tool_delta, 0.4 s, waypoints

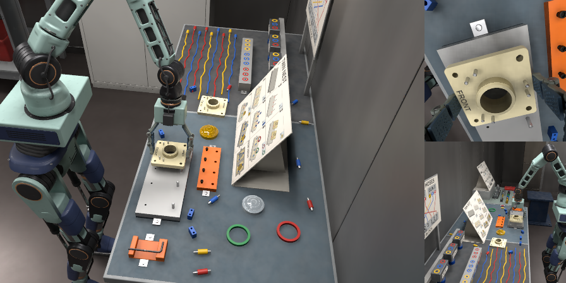R -99 934 899, -2 98 -21, 99 0 -10, 109. Base. Camera 1001, 3 70 71, 100 -4 0

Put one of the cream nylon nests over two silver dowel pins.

R503500515500500500484 B500500500
